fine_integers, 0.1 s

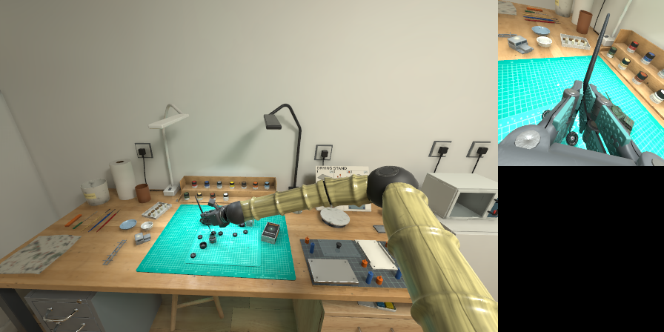R 896 58 89, 64 57 -51, 67 -74 1, 7. Base. Camera 142 -15 646, 91 -15 -38, -16 -99 0
89636,5844,8901,-23007,-8882,-13116,687,0,0,0

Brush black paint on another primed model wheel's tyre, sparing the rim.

89556,5831,8575,-23005,-8879,-13119,0,-1,0,1
